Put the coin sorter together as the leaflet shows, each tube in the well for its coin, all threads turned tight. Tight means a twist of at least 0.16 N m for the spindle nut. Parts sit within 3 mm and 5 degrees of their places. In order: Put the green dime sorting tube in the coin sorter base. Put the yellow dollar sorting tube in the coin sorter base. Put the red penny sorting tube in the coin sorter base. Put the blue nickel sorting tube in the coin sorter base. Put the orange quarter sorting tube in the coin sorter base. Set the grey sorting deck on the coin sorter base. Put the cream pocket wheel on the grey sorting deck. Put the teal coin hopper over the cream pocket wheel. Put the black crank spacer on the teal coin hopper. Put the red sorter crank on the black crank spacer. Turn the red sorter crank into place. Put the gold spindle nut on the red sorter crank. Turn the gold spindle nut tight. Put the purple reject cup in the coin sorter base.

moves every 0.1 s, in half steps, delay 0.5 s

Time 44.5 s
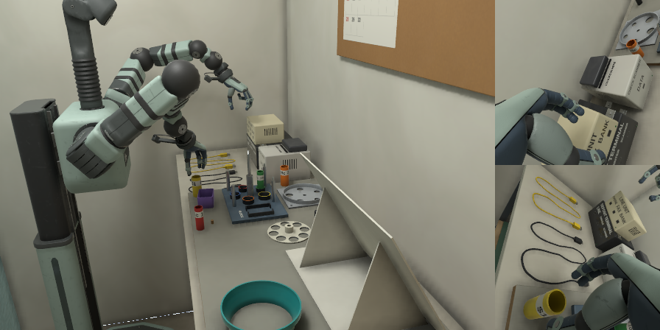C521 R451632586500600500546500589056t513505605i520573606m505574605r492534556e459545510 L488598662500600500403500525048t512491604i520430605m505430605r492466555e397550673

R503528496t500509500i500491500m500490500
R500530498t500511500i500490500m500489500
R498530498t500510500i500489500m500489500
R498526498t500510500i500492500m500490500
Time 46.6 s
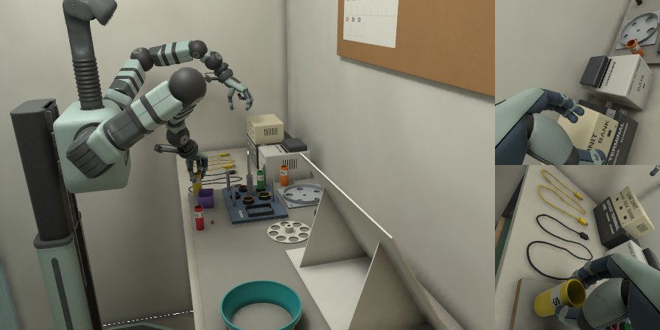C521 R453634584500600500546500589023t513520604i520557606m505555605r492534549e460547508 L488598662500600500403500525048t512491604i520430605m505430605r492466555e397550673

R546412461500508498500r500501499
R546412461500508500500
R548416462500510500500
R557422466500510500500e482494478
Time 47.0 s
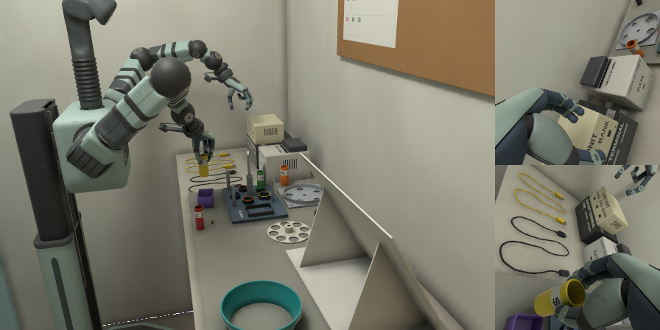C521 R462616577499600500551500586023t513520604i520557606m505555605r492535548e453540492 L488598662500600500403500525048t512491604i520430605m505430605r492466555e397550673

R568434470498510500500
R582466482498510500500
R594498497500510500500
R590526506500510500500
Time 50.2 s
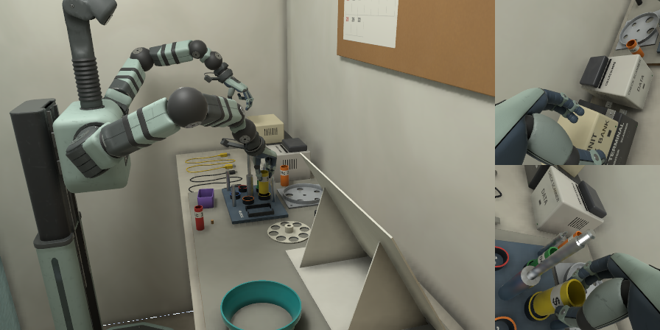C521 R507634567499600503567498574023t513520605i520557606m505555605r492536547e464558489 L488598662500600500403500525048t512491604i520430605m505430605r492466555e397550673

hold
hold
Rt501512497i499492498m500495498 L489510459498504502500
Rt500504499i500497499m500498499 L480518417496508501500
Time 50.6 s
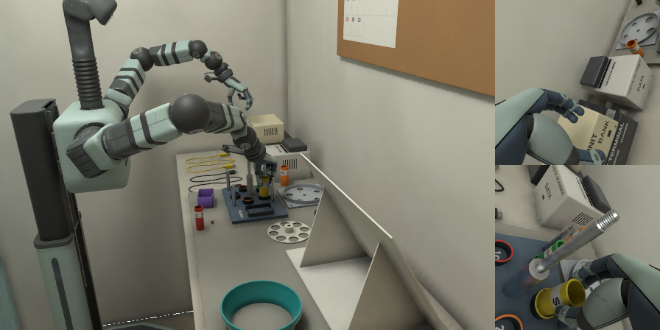C521 R507637568499600503567498575023t513520605i520557606m505555605r492536547e465561489 L488598662500600500403500525048t512491604i520430605m505430605r492466555e397550673

Rt500499500i500501500m500501500 L478522398496510501500
L478522398495510503500
Ri500501500m500501500 L478522398495510503500
R498496498t500499500i500501500m500501500 L477524400493510503500
R496470491502500500500t500497500i500503500m500503500 L477522400493510503500
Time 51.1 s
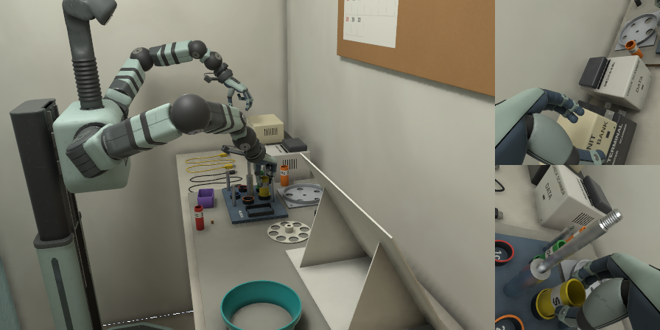C521 R507638568499600503567498575024t513520605i520557606m506555605r492536547e465561489 L487599656499600499404500527048t512491604i520430605m505430605r492466555e396550673

R493442482504498499500t500493500i500506500m500508500r500499502 L475522400493512503500
R482434452507496493500t500492500i500508500m500510500r500499504 L476522398495512503500e534494482
R471438424510492490500t500491500i500509500m500511500r500500505 L476522398496510501500
R468442409512492488500t500494500r500499505 L476522398494510501500
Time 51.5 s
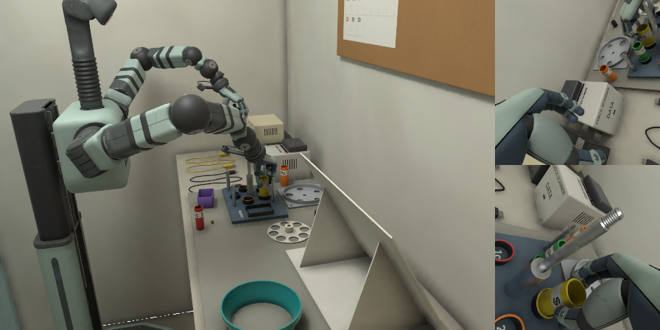C521 R507638568499600503567498575027t513518605i520559606m506557605r492536547e465561489 L482604634498600496406499534048t512491604i520430605m505430605r492466555e398549672

R466444407512490488500t500497500r500499504 L478522398493510503500
R466444408510490488500r500499503 L477524400493510503500
R467448413510492488500 L477524402495510503500
R473466426510492492500r500500501 L477524402495510503500
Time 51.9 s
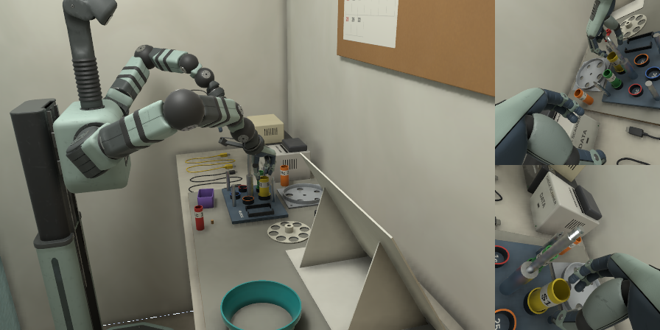C521 R505626561502600507565493576042t513512605i520566606m506566605r492535550e458557475 L478609613495600493409498542048t512491604i520430605m505430605r492466555e405547667

R479484445507494495500 L477522400493510503500e555496445
R489496472503498496500 L477522400493510503500e555500443
L477524402494510501500
R498500500500500500500 L477524404494510501500
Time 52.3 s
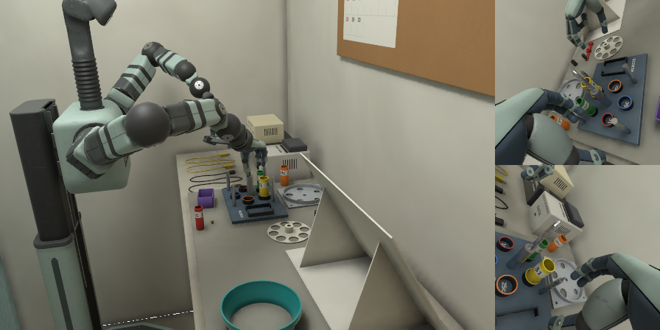C521 R499614541511598517558480579051t513507605i520571606m506571605r492534554e441562452 L473614590492599489412498548048t512491604i520430605m505430605r492466555e415543658

L477522402493510503500
L477522400495510503500
R498500502 L477524402495510503500
L477522402494510501500
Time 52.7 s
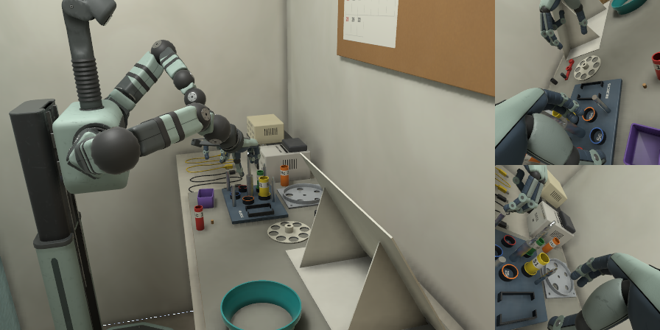C521 R495611531515597521555474580051t513507605i520571606m506571605r492534555e434567446 L468619568489598486416498555048t512491604i520430605m505430605r492466555e427542645

L476524406494510501500e532524424
L481528425496508501500e527530438
L487532449498506502500
L492522474
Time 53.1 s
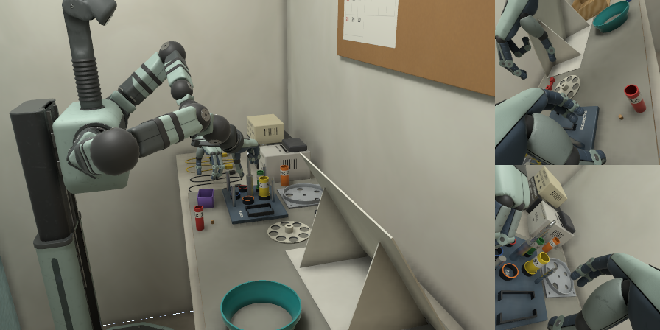C521 R495610531515597521555474580051t513507605i520571606m506571605r492534555e434567446 L464624547486598484421499561048t512491604i520430605m505430605r492466555e436543627

hold
hold
hold
L498500502
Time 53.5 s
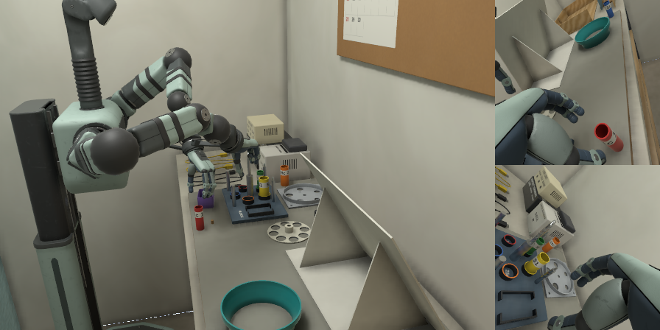C521 R495611531515597521555474580051t513507605i520571606m506571605r492534555e434567446 L460629528483597482425500566048t512491604i520430605m505430605r492466555e442549613

hold
hold
R497500504 L497500504
hold
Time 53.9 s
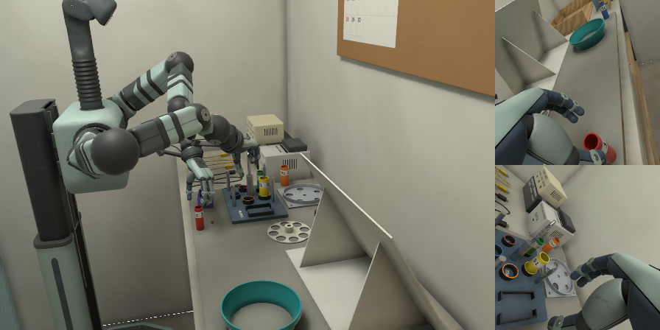C521 R495610531515597521555474580051t513507605i520571606m506571605r492534555e434567446 L459631526483597481426500567048t512491604i520430605m505430605r492466555e442549612

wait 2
L501512504t500498500i500502500m500501500
L503526507t500494500i500505500m500505500
L503532505t500491500i500508500m500508500
L500530502t500489500i500510500m500510500
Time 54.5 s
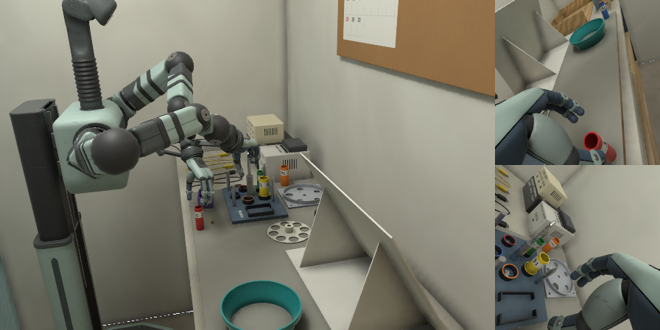C521 R495610531515597521555474580051t513507605i520571606m506571605r492534555e434567446 L459631526483597481426500567048t512491604i520430605m505430605r492466555e442549612

L500530502t500489500i500511500m500511500
L498528502t500490500i500511500m500511500
L498516502498500500500t500499500i500501500m500501500
Lt501495498i500503499m500501499r500500499
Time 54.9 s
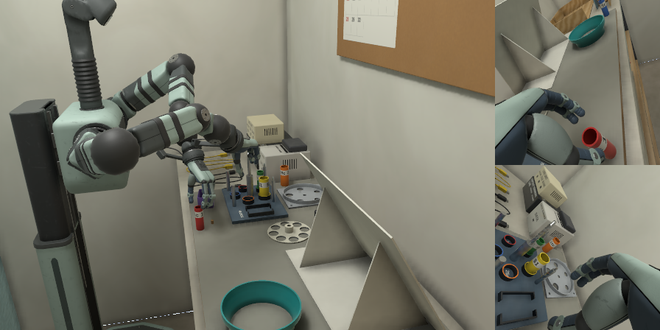C521 R495611531515597521555474580051t513507605i520571606m506571605r492534555e434567446 L460636527483597481426500567039t512486604i520435605m505435605r492466555e444552612

Lt501487496i499505498m500503498r500500497
L498502502t501484495i499508498m500507498
Lt501487496m500507498
Lt501487496i499509498m500508498r500500498
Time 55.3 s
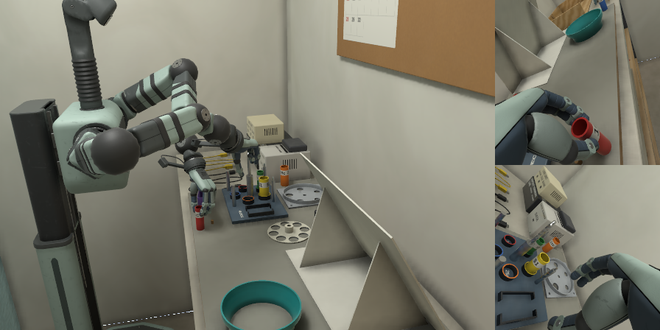C521 R495610531515597521555474580051t513507605i520571606m506571605r492534555e434567446 L460641527483597481426500567020t513478605i520445606m505445605r492466555e445555611

Lt501486496i499509497r500500498
L498496502r500500498
L498474512500494500500r500500498
L498450524500488500500
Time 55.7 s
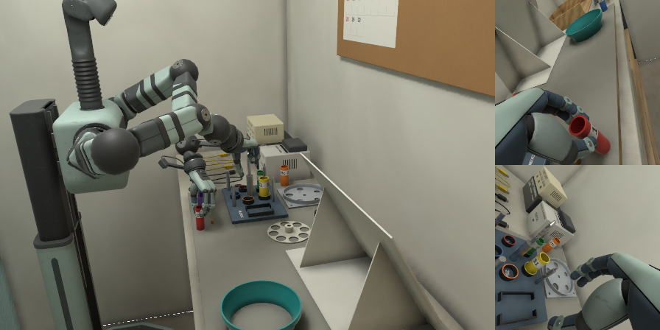C521 R495610531515597521555474580051t513507605i520571606m506571605r492534555e434567446 L460641527483597481426500567016t513475604i520446605m505446605r492466553e446555612

L500444547500478500500t502485495i498507498r500499498
L500450567500468500500
L502456578500462500500
L502458578500462500500r500499498
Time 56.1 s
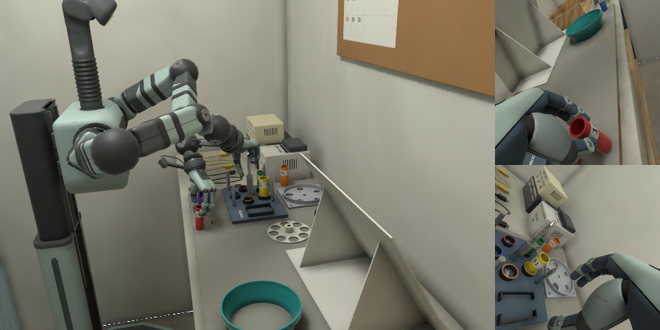C521 R495611531514597521555474580051t513507605i520571606m506571605r492534555e434567446 L460637529483597480423500564016t512475604i520447605m505446605r492466550e445554612

L501458575500464500500e459462546
L501458575500464500500e456464543
L502458578500464500500e450464540
L502456578502462500500e449466537
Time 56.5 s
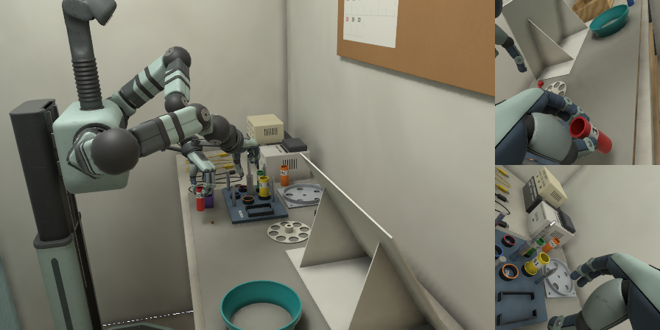C521 R495610531515597521555474580051t513507605i520571606m506571605r492534555e434567446 L461628541488597477412500547016t513475604i520446605m505446605r492465548e437543621

L503458576502462500500
L505460572500464498500
L513468565500464500500
L522476559500464500500
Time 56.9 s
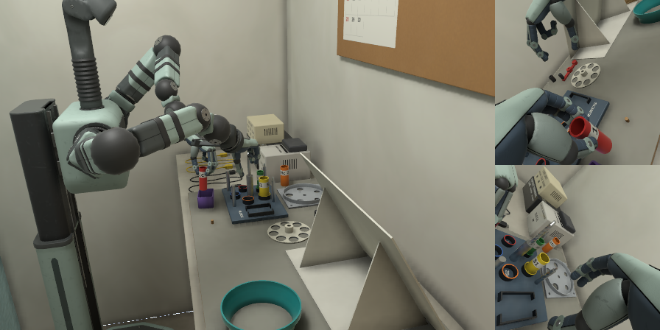C521 R495611531515597521555474580051t513507605i520571606m506571605r492534555e434567446 L462618557494596474402500522016t513475604i520446605m505446605r492464547e427535631

L536488547500462500500
L550498537502462500500
L562508527502464500500
L570518519500464498500
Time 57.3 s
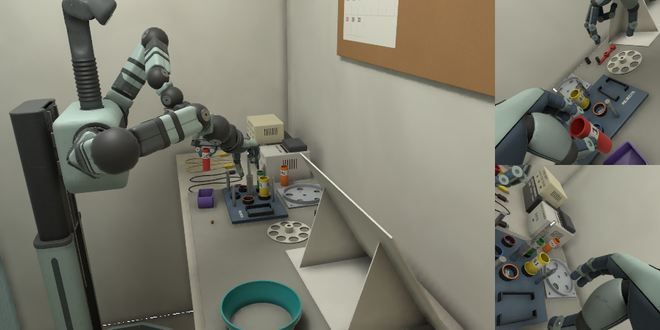C521 R495610531515597521555474580051t513507605i520571606m506571605r492534555e434567446 L464610573502596474400500494016t513475604i520446605m505446605r492464547e417530638

L571532515500466498500
L563544511500470500500e554530457
L541550507500480500500e548534470
L520550504500490498500
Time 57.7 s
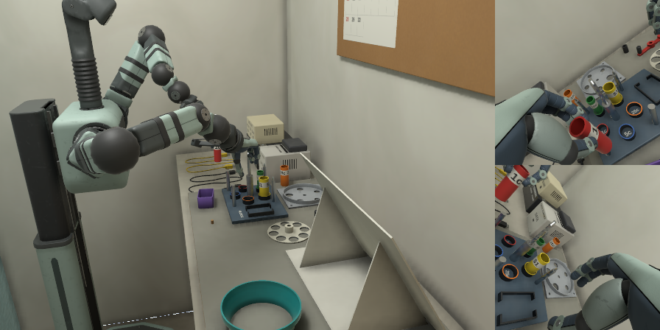C521 R495611531515597521555474580051t513507605i520571606m506571605r492534555e434567446 L477609582509597476407500463016t513475604i520446605m505446605r492464547e418529634

L506548501
L500546502
L498544502
L498542502
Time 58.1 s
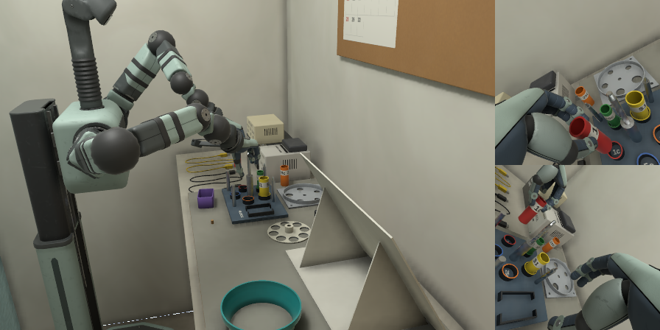C521 R496611531514597521555474580051t513507605i520571606m506571605r492534555e434567446 L489619584513597478416500446016t513475604i520446605m505446605r492464547e429535625

L496526499
hold
hold
L498500502
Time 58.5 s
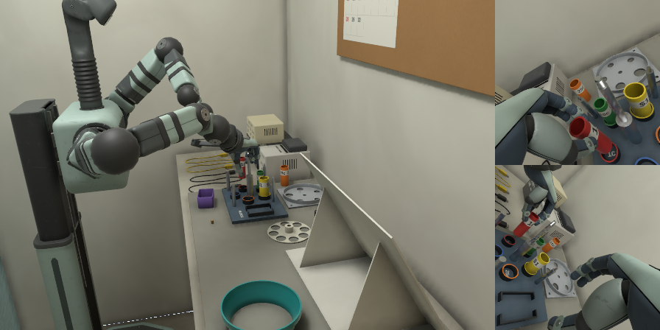C521 R495610531515597521555474580051t513507605i520571606m506571605r492534555e434567446 L489628584514597479416500446016t513475604i520446605m505446605r492464547e434540623

hold
L500502502504498501500
L500504502508498499500t501486496m500508497
L500506502510500500500
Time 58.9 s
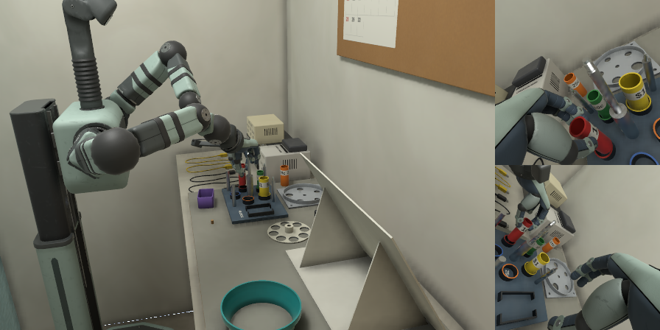C521 R495610531515597521555474580051t513507605i520571606m506571605r492534555e434567446 L489631584514597479416500446016t513475604i520446605m505446605r492464547e436541622

L499508504510500500500
L497508504506500499500
L498506502
L498512500
L498518500
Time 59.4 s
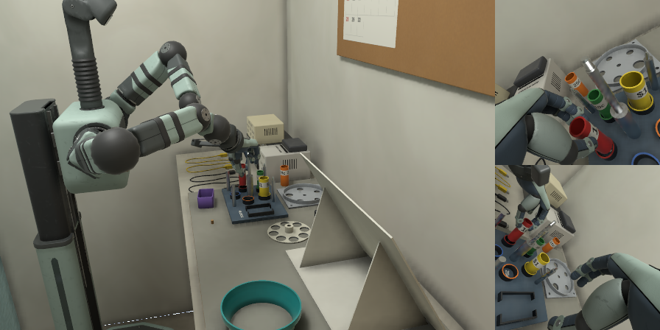C521 R495611531515597521555474580051t513507605i520571606m506571605r492534555e434567446 L490632584514598483416503445016t513475604i520446605m505446605r492464547e436541618

L498520500
L498518502
L498512502
hold
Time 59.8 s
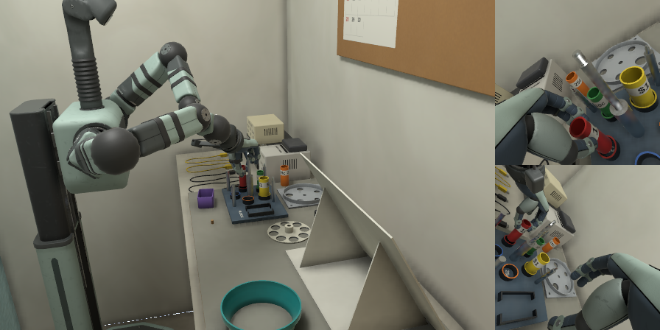C521 R495611531515597521555474580051t513507605i520571606m506571605r492534555e434567446 L490633585515598486416505445016t513475604i520446605m505446605r492464547e437542616

hold
R506502465498502500500 Lt501489497i500506498m500506497
R517506426496506501500 Lt500496499i500502499m500502499
R521510404494508501500 Lt500501500i500499500m500499500
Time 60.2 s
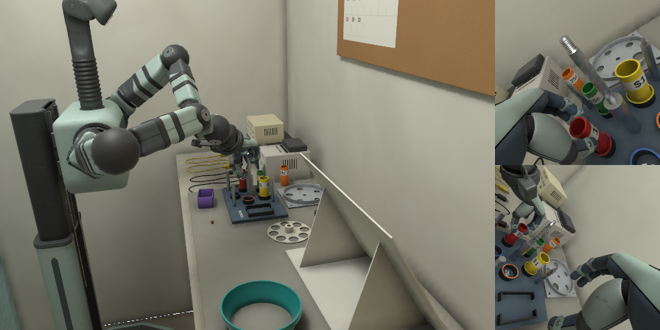C521 R495611531515597521555474580051t513507605i520571606m506571605r492534555e434567446 L490637585515598486416505445016t513475604i520446605m505446605r492464547e439544615

R522510400492508501500
R522510402492508501500 Lt500501500i499499500m500499500
R524510403494508501500 L497496504i499499500m500499500
R524510401494508501500 L497476504500502500500t500503500i500497500m500497500
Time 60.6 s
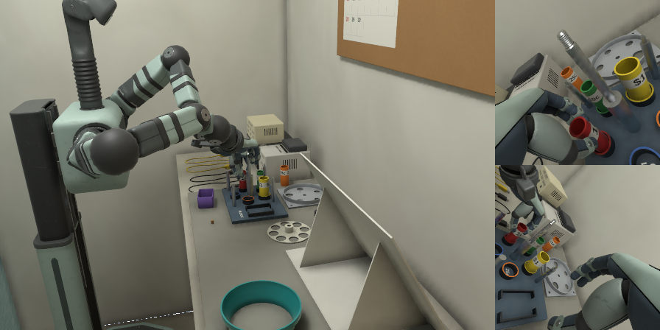C521 R497611526515597520556475579051t513507605i520571606m506571605r492534555e431570443 L490638585515598486416505445016t513476604i520447605m505447605r492464547e439544615

R522510400492508501500 L494450509502504500500t500507500i500492500m500492500r500501502
R522508400492508501500 L489438528506512503500t500510500i500490500m500490500r500502505
R522508402492508501500 L481436547511522508500t500509500i500491500m500491500r500502506e455464571
R524508403492508501500 L479438559513526508500r500501505e447468582
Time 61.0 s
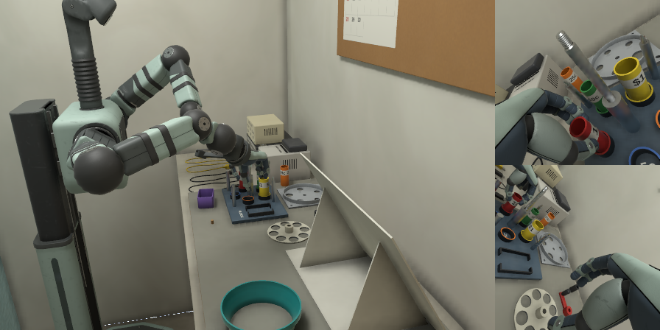C521 R502613504515598515561479577051t513507605i520571606m506571605r492534555e425577439 L490637585515598486416505445020t513478604i520445605m505445605r492464547e439544616

R524508403492510501500 L478440563513528508500m500497500r500500504
R520510400492510501500 L479440561513528508500
R516510399492508501500 L480444557513528508500
R510510398492508501500 L481462547509524508500r500500501
